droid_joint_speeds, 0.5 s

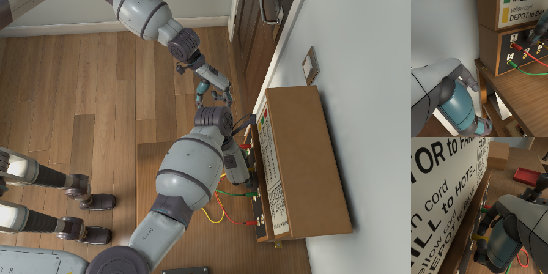R joints 95 9 -101 78 -126 97 -13, 796 61 119, 40 16 -90, 9 -99 -14, 0, tips 21 43 133, 29 69 137, 9 56 79. L joints 67 68 -75 100 77 -31 36, 683 310 73, -4 -46 -89, -100 7 0, 47, tips 22 -12 153, 21 -104 154, 9 -54 93. Torso joints 546. Base. Camera 649 -205 1078, 1 37 -93, 100 3 2

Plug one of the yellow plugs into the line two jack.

[0.00, 0.00, 0.00, 0.01, 0.00, 0.00, 0.01, 0.94, -0.005, -0.034, 0.010, -0.006, 0.037, 0.012, 0.000, -0.001, 0.004, 0.00, 0.00, 0.00, 0.00, 0.00, 0.00, 0.00, 0.61, 0.000, 0.000, 0.000, 0.000, 0.000, 0.000, 0.000, 0.000, 0.000, 0.000, 0.000, 0.000, 0.000]
